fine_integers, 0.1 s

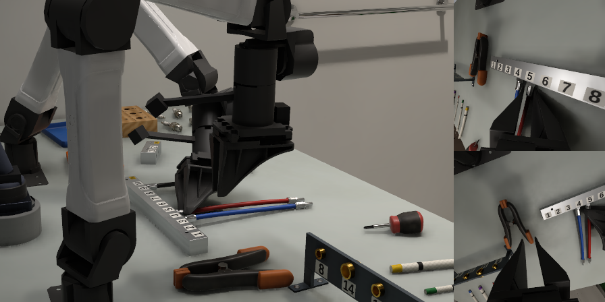R 266 -210 919, -2 0 -100, 8 100 0, 21. L 273 -41 819, -21 -63 -75, -9 78 -62, 19. Camera -97 -1124 1278, 36 88 -30, 93 -37 2
26646,-21012,91946,-1219,-31213,-2,2092,27343,-4147,81866,176,-27480,9791,1917

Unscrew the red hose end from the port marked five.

26642,-20998,91948,-1220,-31214,-1,2101,27251,-3889,81836,-202,-26785,11852,1701
